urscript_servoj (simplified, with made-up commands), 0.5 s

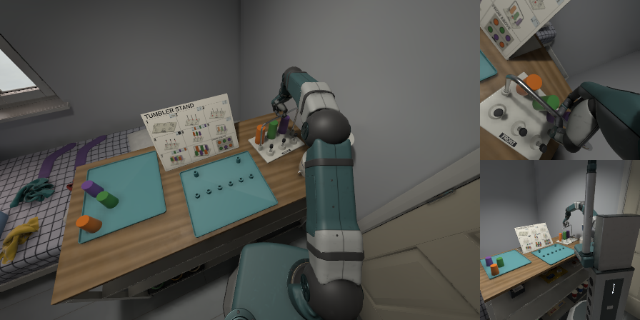R joints -11 51 54 53 -33, 743 125 200, -11 -35 -93, 75 58 -31, 0, tips 17 35 106, 19 52 108, 7 45 62. Torso joints 621. Base. Camera 13 188 765, 60 12 -79, 20 -98 0
servoj([-0.1881, 0.8960, 0.9367, 0.9241, -0.5719])
rq_move(255)
set_thumb([0.017, 0.035, 0.106])
set_index([0.019, 0.052, 0.108])
set_middle([0.007, 0.045, 0.062])
set_torso([0.621])
set_base([0.000, 0.000, 0.0000])

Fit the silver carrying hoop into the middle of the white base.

servoj([-0.1788, 0.9256, 0.8956, 0.9478, -0.5688])
set_thumb([0.018, 0.041, 0.103])
set_index([0.022, 0.039, 0.097])
set_middle([0.007, 0.045, 0.063])
set_base([0.000, 0.000, 0.0002])
